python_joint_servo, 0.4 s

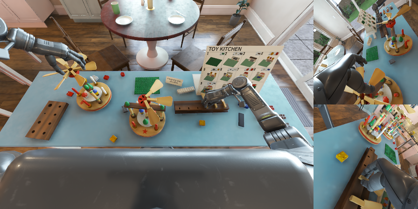R joints 22 45 -26 73 87 -81 -92, 397 -332 49, 0 0 -100, -4 100 0, 7, tips 15 36 124, 24 57 126, 5 58 125, -10 40 61, -21 40 55. L joints 60 75 -50 92 111 -77 -51, 432 380 333, 1 0 -100, -43 90 0, 74, tips 15 -2 125, 24 -92 126, 6 -92 126, -10 -40 66, -21 -39 60. Torso joints 372. Base. Head 0 62. Camera 56 1 705, 47 0 -88, 0 -100 0
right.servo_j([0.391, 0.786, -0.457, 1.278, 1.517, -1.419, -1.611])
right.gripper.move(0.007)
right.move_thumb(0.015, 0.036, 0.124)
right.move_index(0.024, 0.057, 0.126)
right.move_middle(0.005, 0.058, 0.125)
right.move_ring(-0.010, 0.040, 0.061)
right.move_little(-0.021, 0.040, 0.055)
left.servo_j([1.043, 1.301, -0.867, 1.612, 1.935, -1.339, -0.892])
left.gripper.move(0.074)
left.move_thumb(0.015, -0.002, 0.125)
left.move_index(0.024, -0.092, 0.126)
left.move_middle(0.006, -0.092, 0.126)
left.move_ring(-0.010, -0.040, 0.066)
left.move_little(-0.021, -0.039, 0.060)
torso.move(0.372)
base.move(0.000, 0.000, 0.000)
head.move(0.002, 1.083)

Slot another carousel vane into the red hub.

right.servo_j([0.419, 0.868, -0.416, 1.471, 1.574, -1.518, -1.481])
right.gripper.move(0.000)
right.move_thumb(0.017, 0.058, 0.116)
right.move_index(0.021, 0.046, 0.122)
right.move_middle(0.005, 0.048, 0.121)
right.move_ring(-0.010, 0.041, 0.058)
right.move_little(-0.021, 0.040, 0.053)
left.gripper.move(0.075)
left.move_middle(0.006, -0.092, 0.125)
